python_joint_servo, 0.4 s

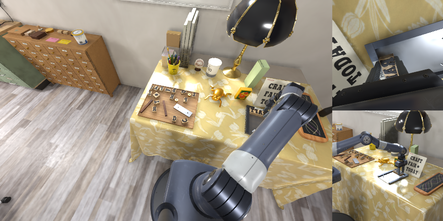R joints 32 80 27 0 73 65, 627 -354 38, 0 -1 -100, -99 11 0, 41. Torso joints 498. Base. Camera 10 171 751, 54 15 -83, 26 -96 0
arm.servo_j([0.557, 1.390, 0.474, -0.007, 1.270, 1.130])
arm.gripper.move(0.041)
torso.move(0.498)
base.move(0.000, 0.000, 0.000)

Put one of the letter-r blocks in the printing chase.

arm.servo_j([0.560, 1.387, 0.472, 0.006, 1.276, 1.123])
arm.gripper.move(0.056)
